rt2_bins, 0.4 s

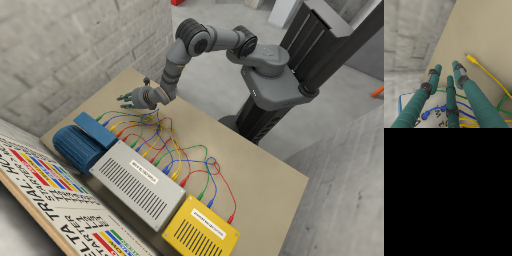R 778 -57 98, 71 -44 -56, -69 -59 -42, 30. Base. Camera 585 518 831, -13 -43 -90, -97 25 3

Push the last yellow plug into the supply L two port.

0 129 126 121 128 131 123 196 128 128 128
